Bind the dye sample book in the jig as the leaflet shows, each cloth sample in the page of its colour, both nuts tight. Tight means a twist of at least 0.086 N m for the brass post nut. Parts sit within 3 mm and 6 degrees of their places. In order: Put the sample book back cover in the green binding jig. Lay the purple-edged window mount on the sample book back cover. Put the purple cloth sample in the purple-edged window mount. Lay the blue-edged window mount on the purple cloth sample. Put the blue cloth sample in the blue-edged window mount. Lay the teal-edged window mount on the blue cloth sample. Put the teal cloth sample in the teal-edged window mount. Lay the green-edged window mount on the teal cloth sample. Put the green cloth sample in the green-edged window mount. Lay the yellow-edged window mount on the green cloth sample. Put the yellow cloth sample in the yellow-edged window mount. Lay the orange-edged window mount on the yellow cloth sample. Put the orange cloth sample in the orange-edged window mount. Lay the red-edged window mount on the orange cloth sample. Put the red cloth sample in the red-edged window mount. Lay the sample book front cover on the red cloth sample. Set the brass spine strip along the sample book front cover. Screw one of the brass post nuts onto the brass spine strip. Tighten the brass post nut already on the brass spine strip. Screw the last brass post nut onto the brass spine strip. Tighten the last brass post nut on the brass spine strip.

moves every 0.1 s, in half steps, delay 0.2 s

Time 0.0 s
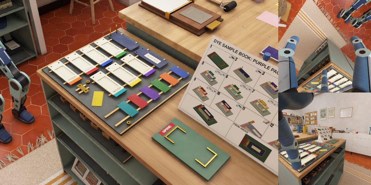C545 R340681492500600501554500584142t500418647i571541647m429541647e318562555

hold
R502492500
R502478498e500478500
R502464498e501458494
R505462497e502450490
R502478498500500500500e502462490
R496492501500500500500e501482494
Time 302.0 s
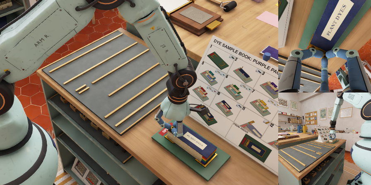C545 R531710415500600500422500437009t500487632i511506632m489506632e480576407

R500500500500520500500
Rt500504498i496497498m504497497
Rt500503498i497498498m503497498
Rt500502499i498498499m503498499
Rt500501499i499499499m501499499
Rt500499500i501500500m499501500
Rt500497500i502502500m497502500
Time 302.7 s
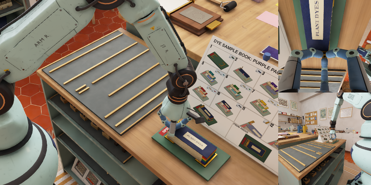C545 R531710415500600500405500469011t500486632i512506632m489506632e480576407

Rt500496500i504502500m496502500
Ri503502500
Rt500498500m498501500
Rt500499500
R500500500500492500500t500499500i501501500m499501500
R500500500500456500500
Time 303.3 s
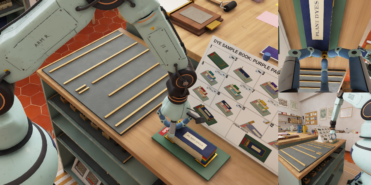C545 R531710415500600500405500469020t500482633i516508632m485509632e480576407

R500498500500418500500
R500496500500402500500
R500498500500396500500i500500501
R500498500500396500500
R500498500500398500500
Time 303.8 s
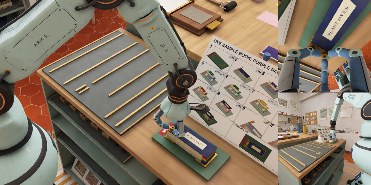C545 R531709415500600500441500419021t500481632i516509632m484509632e480576407

R500498500500398500500
R500498500500396500500
R500500500500396500500
R500500500500396500500
R500500500500396500500
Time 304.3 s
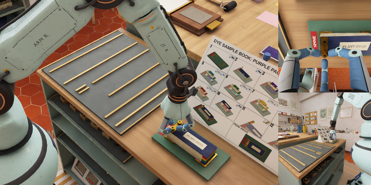C545 R531709415500600500535500406022t500481633i517509633m484509632e480576407

R500500500498398500500
R500500500498398500500
R500500500500396500500
R500500500500396500500
R502500500500398500500
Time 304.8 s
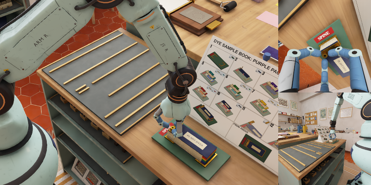C545 R531709415500600500598500478022t500481633i516509633m484509632e480576407

R502500500500398500500
R500500500500396500500
R498500500498396500500
R500500500498396500500
R500500500500396500500
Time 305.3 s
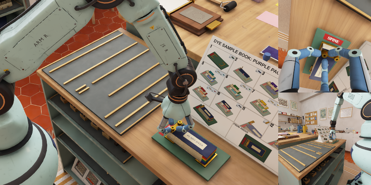C545 R531709415500600500572500569022t500481633i516509633m484509632e480576407

R500500500500396500500
R500500500498396500500
R500500500498398500500
R500502500500396500500
R500504500500396500500
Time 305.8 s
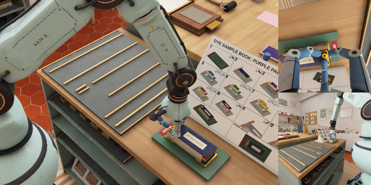C545 R531709415500600500482500598022t500481633i516509633m484509632e480576407

R500504500498398500500
R500502500498398500500
R500502500500398500500
R500502500500404500500
R500502500500440500500
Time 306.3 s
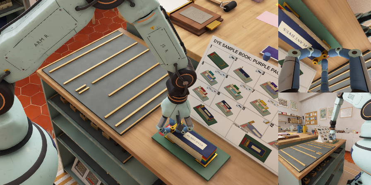C545 R531709415500600500408500539022t500481633i516509633m484509632e480576407

R500502500500480500500
hold
hold
Rt500505500i495498500m504498501
hold
Rt500505500i495497499m504497500
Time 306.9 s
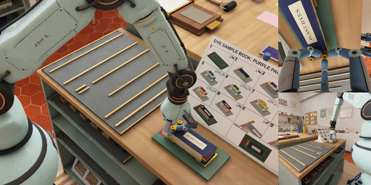C545 R531710415500600500400500503021t500481633i516509633m484509632e481577407

Rt500504500i496498499m504497499
Rt500501499i498498498m502499498
Rt500502497i495497496m504498496
R500500500500506500500
R500498500500544500500t500504498i495497497m505497497
R500498500500584500500
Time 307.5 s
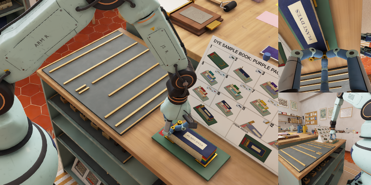C545 R531710415500600500400500503011t500486632i512507632m488507632e481577407

R500498500500600500500
R500500500500602500500t500504498i494497496m505496497
R500500500502602500500t500504497i493497495m506496496
R500498500502604500500i492497495m506495496
R500498500500604500500
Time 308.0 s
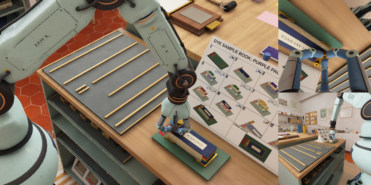C545 R531710415500600500427500568010t500487632i512506632m489507632e481577407

R500500500500604500500t500505497i493497496
R500502500500602500500i495497497m504495497
R500502500500604502500i494496496m505494496
R500500500502604502500
R500500500502602500500
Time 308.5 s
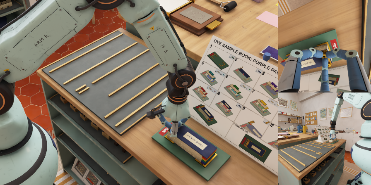C545 R531710415501600500516500599009t500487632i510506632m489507632e480576407

R498500498500604500500
R498500500500604500500
R500500500500602500500
R500500500500602500500
R500500500502602500500
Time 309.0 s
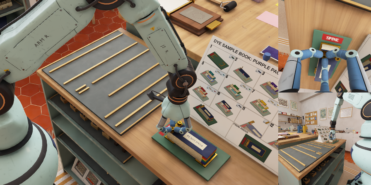C545 R531710415500600500592500539009t500487632i510506632m489507632e480576407

R500500500502604500500
R500502500500602500500
R498502500500602500500i495498497m505494495
R498500500500602500500
R500500502500604500500
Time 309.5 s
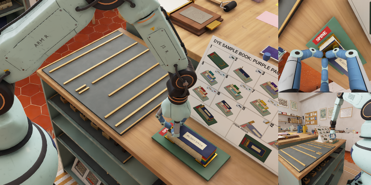C545 R531710415500600500584500445009t500487632i510506632m489507632e480576407

R500500502500604500500
R500500502500602500500
R500500502500602500500
R500500502502604500500
R500500502502604500500
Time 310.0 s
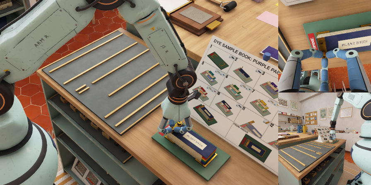C545 R531710414500600500501500400009t500487632i510507632m489507632e481577407

R500500502500604500500
R500500502500604500500
R500500502500596500500
R502500502500558500500
R502500502498520500500
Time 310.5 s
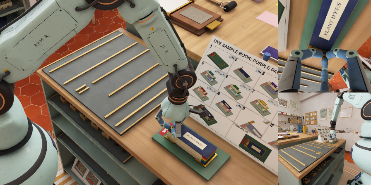C545 R531710414500600501417500445009t500487632i511507632m489507632e480576407

hold
R500500500i496496497m504494496
Rt500504498i496497498m503495497
Rt500501499i499499499m501498499
Rt500499500i501501500m499501500
Rt500497500i503502500m497502500
